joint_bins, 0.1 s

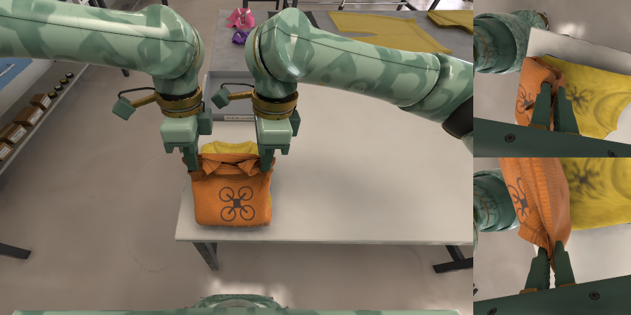R joints 91 23 -78 109 140 -126 41, 393 -57 176, -17 0 -99, 99 0 -17, 8. L joints 116 28 -106 112 139 -94 18, 393 86 178, -18 0 -98, 98 0 -18, 6. Torso joints 289. Base. Head 0 54. Camera 159 0 515, 59 0 -81, 0 -100 0

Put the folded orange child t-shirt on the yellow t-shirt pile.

125 127 128 121 128 127 122 12 124 126 127 120 130 126 122 11 128 128 128 128 128 128
